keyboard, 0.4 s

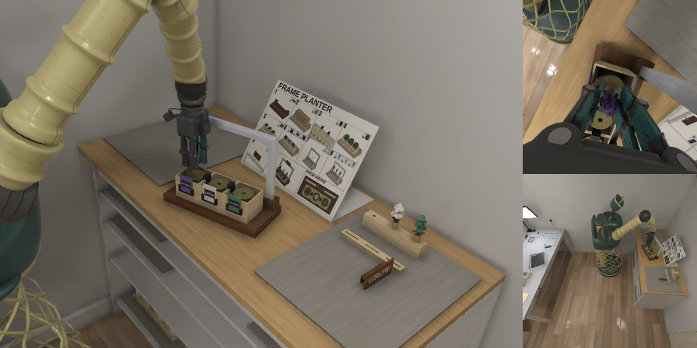R -157 770 1308, 1 100 0, 52 -1 85, 29. Base. Camera 915, 2 53 85, 100 -4 0

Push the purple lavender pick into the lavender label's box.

> f2 x11
